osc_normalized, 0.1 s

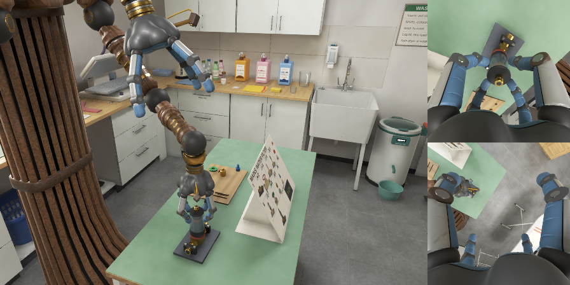R 713 -291 647, 34 -3 -94, -16 -99 -3, 195, tips 0 -110 179, 109 0 179, 0 109 179, -109 0 179. L 684 -110 152, 0 0 -100, -32 -95 0, 65, tips 0 42 179, 41 0 178, 0 -42 179, -42 0 179. Base. Camera 1048 -891 847, -32 84 -43, 94 35 0

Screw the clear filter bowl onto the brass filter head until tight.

[0.000, 0.000, 0.000, 0.000, 0.000, 0.000, -1.00, 0.000, 0.000, 0.000, 0.000, 0.000, 0.000, 0.000, 0.000, 0.000, 0.000, 0.000, 0.000, 0.000, -0.002, -0.002, 0.000, 0.000, 0.000, 0.40, 0.000, -0.031, 0.000, -0.019, 0.000, 0.007, 0.000, 0.032, 0.000, 0.028, 0.000, 0.001, 0.000, 0.000, 0.000]
